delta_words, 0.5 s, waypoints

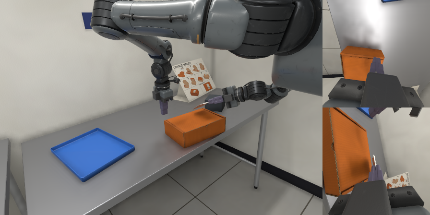R 220 327 865, -80 33 50, -19 -93 32, 0. L -16 339 812, -3 99 14, -49 -14 86, 0. Base. Camera 490, -3 36 93, 100 9 0

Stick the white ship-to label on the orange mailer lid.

R left 65 down 8 near 36 cw 2 close 1 L right 0 open 1 B500500500
